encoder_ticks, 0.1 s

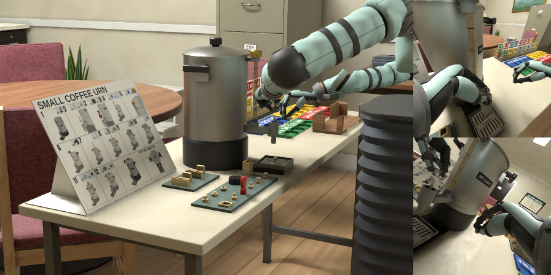R joints 23 45 -53 114 -4 -45 92, 451 -94 132, 38 38 -84, 86 18 48, 0, tips 11 37 105, 21 40 102, 2 41 103. L joints 47 55 -67 115 40 -35 104, 433 47 184, -10 -70 -71, -99 14 0, 3, tips 12 -28 105, 13 -50 106, 6 -37 57. Torso joints 310. Base. Camera -286 1744 548, 47 -85 -24, -88 -48 0
2307,2559,1442,3350,2008,1538,3092,0,11,37,105,21,40,102,2,41,103,2580,2674,1288,3362,2505,1650,3229,3,12,-28,105,13,-50,106,6,-37,57,310,0,0,2048

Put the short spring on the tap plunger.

2307,2559,1442,3350,2008,1538,3092,0,11,36,104,21,39,101,3,41,103,2578,2672,1288,3361,2502,1650,3228,0,13,-36,103,14,-43,104,6,-37,56,310,0,0,2048
